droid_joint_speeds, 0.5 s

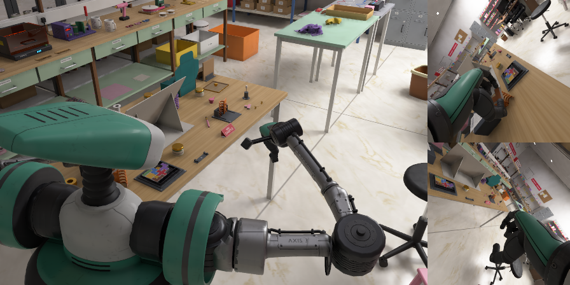R joints 100 85 -81 121 79 -52 11, 496 -281 341, 33 -4 -94, 84 47 27, 24, tips 16 20 106, 17 74 108, 6 43 74, -10 40 66, -22 39 60. L joints 54 82 -67 119 46 -30 27, 504 282 151, 33 3 -94, -84 47 -28, 17, tips 17 -25 106, 17 -68 109, 6 -45 63, -10 -43 56, -22 -41 51. Torso joints 312. Base. Camera -515 -388 1004, 82 23 -53, 27 -96 0

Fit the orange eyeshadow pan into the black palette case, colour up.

[0.00, 0.00, 0.00, 0.01, -0.01, -0.01, 0.01, 0.75, 0.000, 0.000, 0.000, 0.000, 0.000, 0.000, 0.000, 0.000, 0.000, 0.000, 0.000, 0.000, 0.000, 0.000, 0.000, 0.00, 0.01, 0.00, 0.00, 0.01, 0.00, -0.01, 0.98, 0.000, 0.000, 0.000, 0.000, 0.000, 0.000, 0.000, 0.000, 0.000, 0.000, 0.000, 0.000, 0.000, 0.000, 0.000, 0.000, 0.186, -0.204, 0.422]
